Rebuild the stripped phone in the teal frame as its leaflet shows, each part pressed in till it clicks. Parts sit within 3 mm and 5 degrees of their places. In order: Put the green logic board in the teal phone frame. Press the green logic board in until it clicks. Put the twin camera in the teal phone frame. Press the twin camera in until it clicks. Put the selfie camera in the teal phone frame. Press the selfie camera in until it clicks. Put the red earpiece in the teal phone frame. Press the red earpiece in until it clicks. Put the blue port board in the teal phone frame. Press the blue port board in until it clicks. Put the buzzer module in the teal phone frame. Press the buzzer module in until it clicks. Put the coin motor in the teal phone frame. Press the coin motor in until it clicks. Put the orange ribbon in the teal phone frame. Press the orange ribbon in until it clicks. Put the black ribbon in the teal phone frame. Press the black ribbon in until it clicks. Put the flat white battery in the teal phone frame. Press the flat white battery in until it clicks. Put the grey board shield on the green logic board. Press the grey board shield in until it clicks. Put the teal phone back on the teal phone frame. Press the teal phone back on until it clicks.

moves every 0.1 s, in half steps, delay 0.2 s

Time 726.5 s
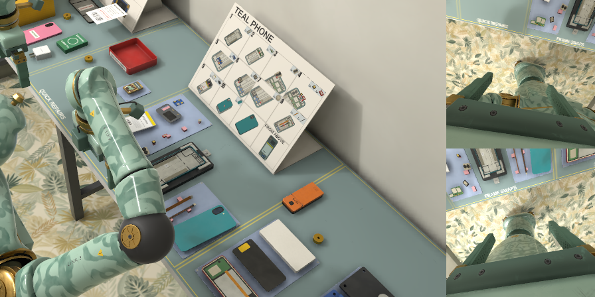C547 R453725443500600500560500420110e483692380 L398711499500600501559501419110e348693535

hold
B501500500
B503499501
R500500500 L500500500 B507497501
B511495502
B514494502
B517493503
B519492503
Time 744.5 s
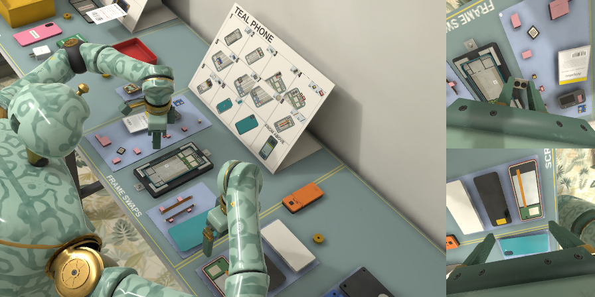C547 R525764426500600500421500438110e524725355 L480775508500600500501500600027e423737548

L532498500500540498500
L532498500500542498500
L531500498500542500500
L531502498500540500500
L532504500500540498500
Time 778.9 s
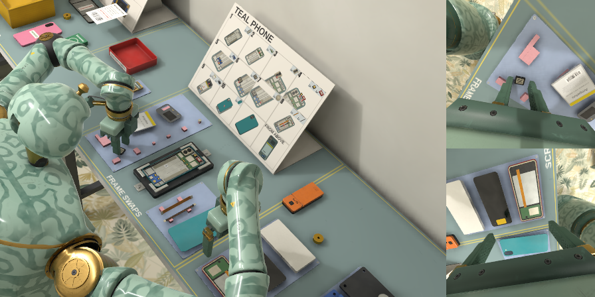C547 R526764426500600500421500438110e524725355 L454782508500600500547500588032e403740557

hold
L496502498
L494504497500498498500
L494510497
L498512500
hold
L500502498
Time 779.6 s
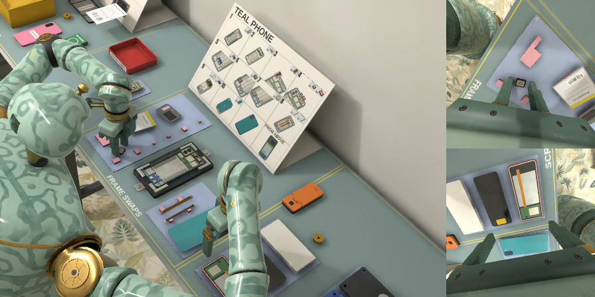C547 R525764426500600500422500438110e524725355 L454784508501600500546500589032e402741557

L498500498
L498500498502500500486
hold
hold
hold
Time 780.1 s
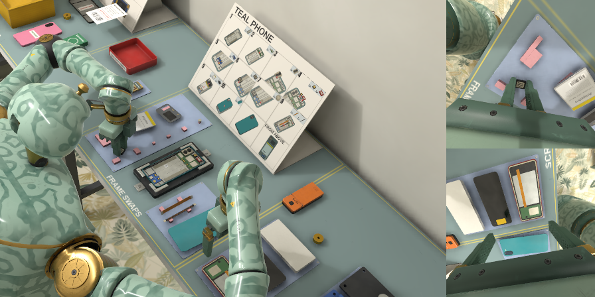C547 R526764426500600500421500438110e524725355 L454785507500600501546499589020e403741557

L498492500e502504500
L498480500
L500474498500506500500
L504472497500516500500
L507476493500526500500
L511478489500534500500
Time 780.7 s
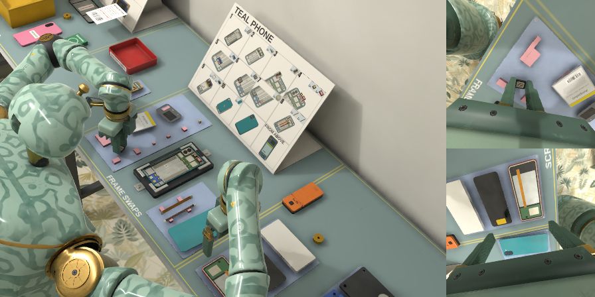C547 R526764426500600500421500438110e524725355 L454781507500600501549499587021e404739557

L514482488500538500500
L514484488500538500500
L514488486500538500500
L516490486500538500500
L516492486500538500500
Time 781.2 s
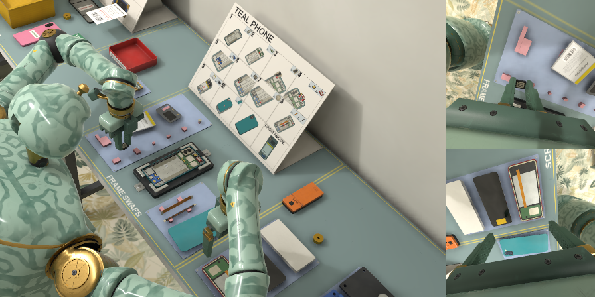C547 R526764426500600500421500438110e524725355 L457776505500600500573500568021e408734555

L514494488498538500500
L514494488500540500500
L514496486500540500500
L516496486500538500500
L516496486500538498500
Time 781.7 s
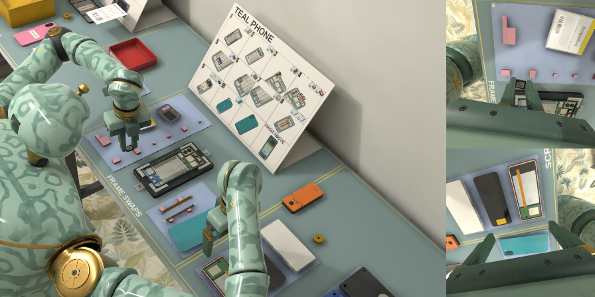C547 R525764426500600500422500438110e524725355 L461774502500600500592500539021e412731553

L514498488500538498500
L514500486500538500500
L514498486500538500500
L516498488500538500500
L514500488500538500500
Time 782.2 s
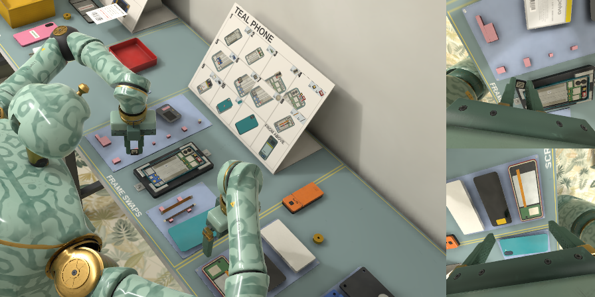C547 R525764426500600500421500438110e524725355 L466774498500600500600500505021e417728550

L514502486498538500500
L514500486500538500500
L516500488500538498500e518500488
L516502488500538498500
L514502486500538500500
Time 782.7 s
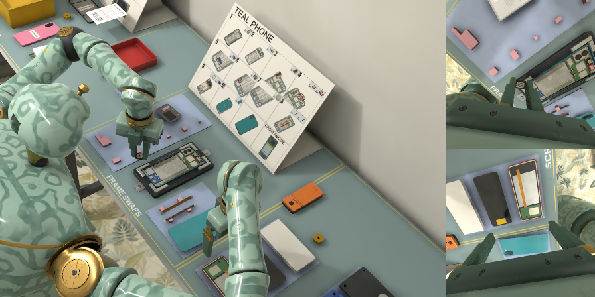C547 R526764426500600500421500438110e524725355 L469775495500600500596500474021e420726548

L514502486500538500500
L516502486500538500500
L516504488500538498500
L514506486500540498500
L512506487500536500500
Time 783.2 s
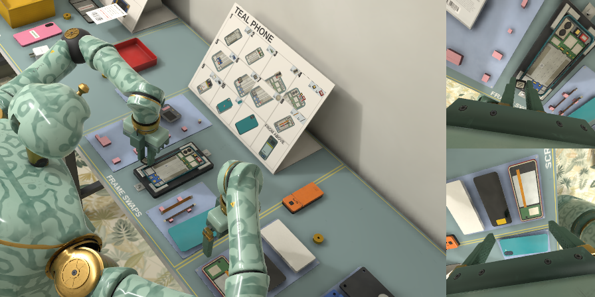C547 R526764426500600500421500438110e524725355 L474776492500600500580500439021e425725544

L509506491500530500500
L504508497500522500500
L500512498
L498510500
hold
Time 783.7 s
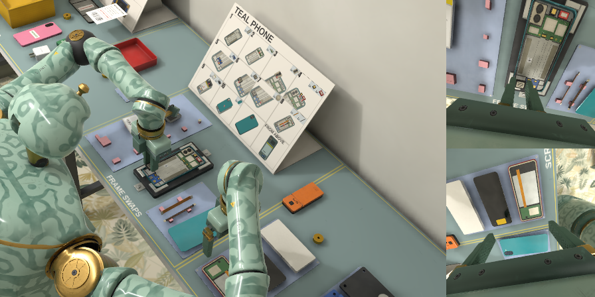C547 R526764426500600500422500438110e524725355 L476778489500600500560500420021e427725542

L500500500
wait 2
L498502500
L498504498498502500500
L498506498
L498508500500502500504
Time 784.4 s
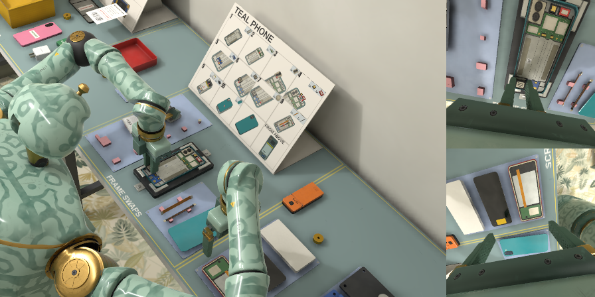C547 R526764426500600500421500438110e524725355 L476779489500600500560500420021e427726543

hold
hold
hold
L500494498
L500492500500500500476
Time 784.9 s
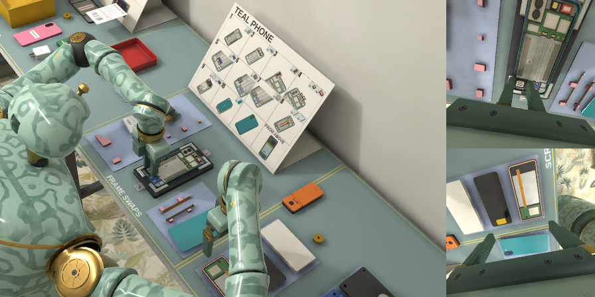C547 R526764426500600500421500438110e524725355 L476781489500600500559500420025e427727543

L498492500
L498496500
hold
hold
L496502498
L494506497502500500500
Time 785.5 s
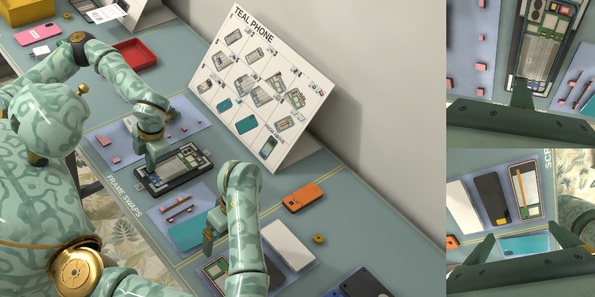C547 R526764426500600500421500438110e524725355 L476780489500600500559500420000e427726543

L496510498
L498512498
L498516500
L498524500
L498526500
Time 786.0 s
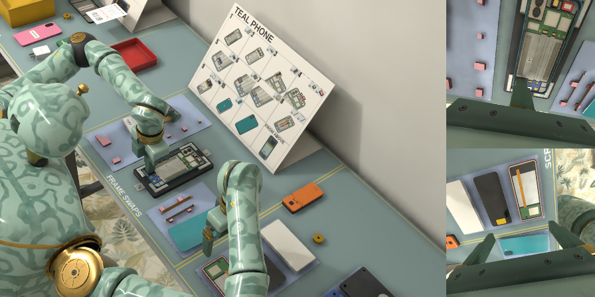C547 R525764426500600500422500438110e524725355 L476781489500600501559501420000e428726543

hold
L498514500
L498504500
L498502500
hold
